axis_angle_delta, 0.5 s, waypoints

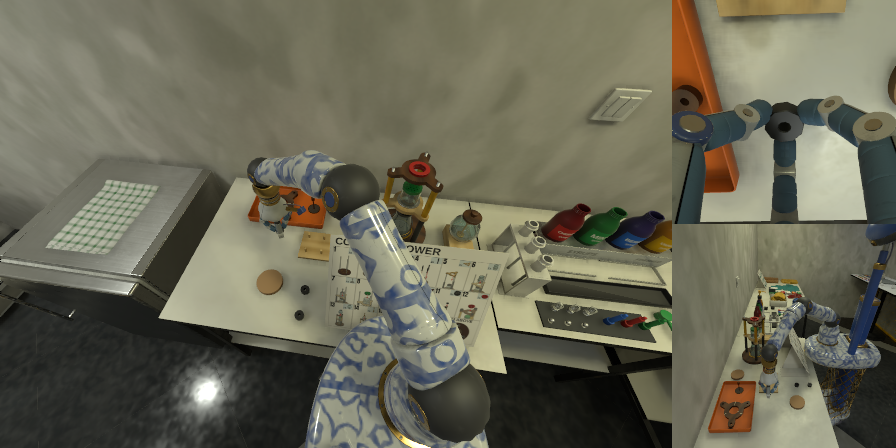R 479 420 85, 0 1 -100, -85 53 0, 22, tips 0 -18 146, 17 10 146, -16 10 146. Base. Head 8 53. Camera 14 162 775, 59 8 -80, 14 -99 0

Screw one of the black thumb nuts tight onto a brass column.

position: 1.3 -3.5 11.5; rotation: -0.47 0.30 0.83 1.1; gripper: 0.7; thumb: 0.0 1.7 -0.9; index: -2.0 -1.3 -1.3; middle: 2.0 -1.3 -1.3
base: 0.0 0.0 0.0
